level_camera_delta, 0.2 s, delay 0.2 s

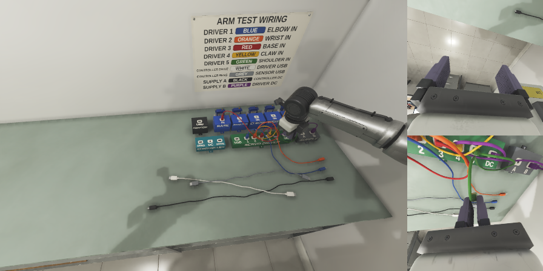R 349 502 405, 24 97 5, 85 -23 48, 11. L -386 253 10, 0 100 0, 98 0 17, 94. Base. Head -10 52. Camera 1471, 0 79 62, 100 0 0

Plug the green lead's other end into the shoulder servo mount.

R403490578542529534489 L500500500 B500500500 E500500
